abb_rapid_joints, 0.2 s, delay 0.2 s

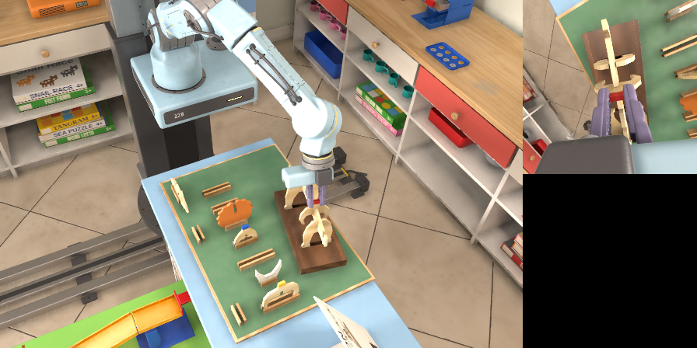R joints 2 51 25 76 -52 51 35, 731 105 156, 32 -6 -94, -21 -98 0, 15. Torso joints 520. Camera 1331 -326 1021, -61 29 -73, 43 90 0
MoveAbsJ [2.4,51.1,24.5,75.5,-52.4,51.0,35.1], vmax, fine, tool0;
g_MoveTo 15.2;
Set_torso [519.8];

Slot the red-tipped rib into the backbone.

MoveAbsJ [2.2,51.6,24.2,75.8,-52.5,50.1,35.7], vmax, fine, tool0;
g_MoveTo 0.0;
